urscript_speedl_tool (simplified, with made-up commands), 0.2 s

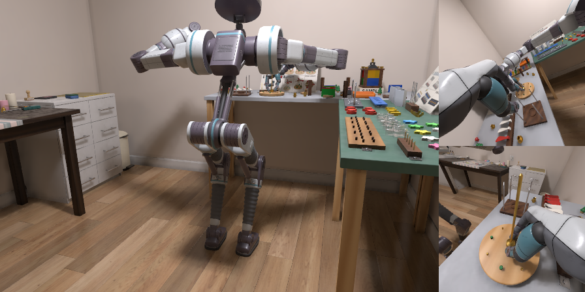R 366 191 2212, -11 90 -41, -96 0 27, 10, tips 21 36 153, 23 78 154, 9 54 85. L 17 -56 2230, 37 93 -6, -92 38 12, 32, tips 21 -32 153, 30 -84 155, 6 -84 154. Base. Camera 1032, -1 26 97, 100 2 0

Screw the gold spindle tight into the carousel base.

right: speedl(in_tool([-0.004, -0.009, 0.002, -0.68, -0.03, 1.52]), a=5)
right: rq_move(255)
right: set_thumb([0.000, 0.019, -0.005])
right: set_index([0.000, -0.018, -0.003])
right: set_middle([0.000, 0.000, -0.014])
left: speedl(in_tool([0.000, 0.000, 0.000, 0.00, 0.00, 0.00]), a=5)
left: rq_move(188)
left: set_thumb([0.000, 0.000, 0.000])
left: set_index([0.000, 0.000, 0.000])
left: set_middle([0.000, 0.000, 0.000])
set_base([0.000, 0.000, 0.00])
